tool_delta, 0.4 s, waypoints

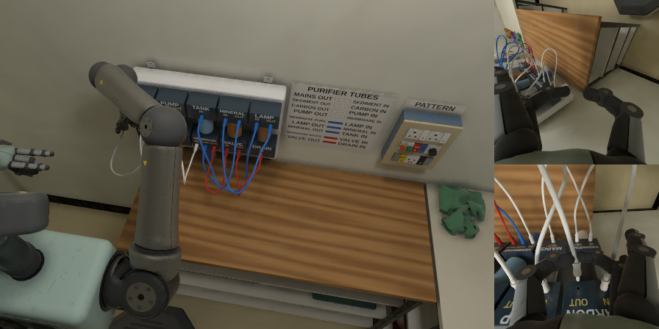R -330 962 798, 1 100 8, -99 0 13, 0, tips 0 -11 128, 23 79 145, 0 7 130, -23 79 145. L -644 1008 651, 71 71 3, -70 70 11, 18, tips 0 18 129, 23 -101 131, 0 -17 131, -23 -102 130. Base. Camera 1329, 1 83 56, 100 -2 0

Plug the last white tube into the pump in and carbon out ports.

R481497499500500500499t500519486i500500500m500471475r500500500 L500500500500500500501t500500500i500498498m500500500r500500500 B500500500
